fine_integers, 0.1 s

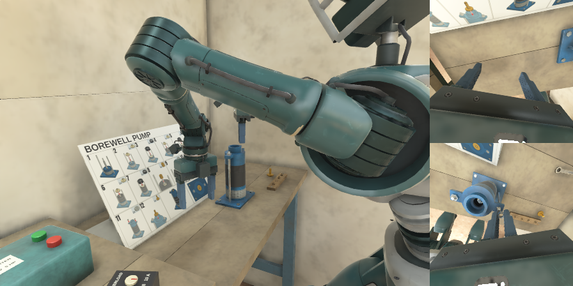R 445 -201 212, 1 -2 -100, 54 -84 3, 12. L 439 94 100, 1 -1 -100, -39 -92 0, 82. Base. Camera 37 639 410, 52 -83 -22, -85 -52 -3
44491,-20122,21214,29874,8824,71,1184,43887,9408,9974,30769,-6177,158,8157,0,0,0

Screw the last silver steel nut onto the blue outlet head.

44640,-19563,20915,29723,9340,134,0,43879,9412,9990,30770,-6176,155,8157,-20,0,1
